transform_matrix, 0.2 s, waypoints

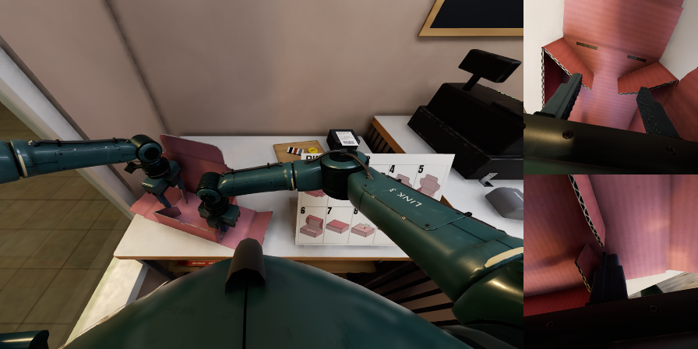R 384 100 33, -1 0 -100, -37 -93 1, 0. L 492 277 80, 1 0 -100, 93 -36 1, 69. Base. Head -4 47. Camera 106 -7 576, 68 -4 -73, -6 -100 0
right matrix: 0.930 -0.367 -0.007 0.384 -0.367 -0.930 -0.003 0.100 -0.006 0.005 -1.000 0.033; gripper: 0.000
left matrix: 0.356 0.935 0.012 0.492 0.935 -0.356 0.001 0.277 0.005 0.011 -1.000 0.080; gripper: 0.069
base: 0.000 0.000 0.000
head: -0.063 0.817

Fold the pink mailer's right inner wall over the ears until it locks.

right matrix: 0.930 -0.368 -0.004 0.386 -0.368 -0.930 0.004 0.131 -0.005 -0.002 -1.000 0.032
left matrix: 0.366 0.931 -0.015 0.488 0.931 -0.366 -0.005 0.277 -0.010 -0.012 -1.000 0.066
base: 0.001 0.000 0.001
